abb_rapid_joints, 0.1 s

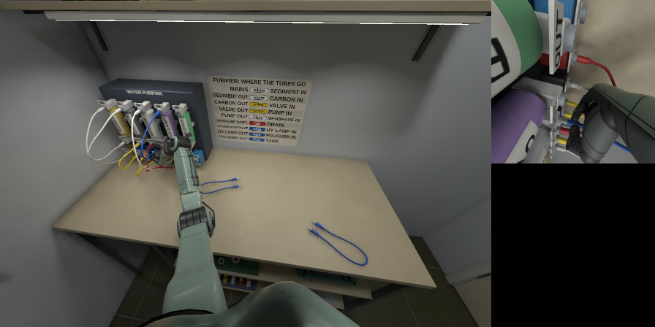R joints 34 49 61 38 -70 146, 865 -353 148, 100 8 3, 2 16 -99, 0, tips 19 42 127, 25 66 131, 8 54 75, -14 52 68. Torso joints 504. Base. Head -54 43. Camera 79 -66 690, 43 -59 -68, -81 -59 0
MoveAbsJ [33.9,49.2,61.1,38.3,-69.7,146.3], vmax, fine, tool0;
g_MoveTo 0.0;
Set_thumb [18.9,42.0,127.4];
Set_index [24.8,66.5,130.5];
Set_middle [8.3,54.3,75.3];
Set_ring [-13.8,51.6,67.7];
Set_torso [503.9];
Set_base [0.0,0.0,0.0];
Set_head [-54.1,42.9];

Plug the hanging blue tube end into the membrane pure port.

MoveAbsJ [34.5,50.6,58.4,38.9,-68.8,145.1], vmax, fine, tool0;
Set_thumb [26.8,67.9,112.0];
Set_index [30.7,41.0,111.7];
Set_middle [8.3,54.3,75.2];
Set_ring [-13.8,51.7,67.7];
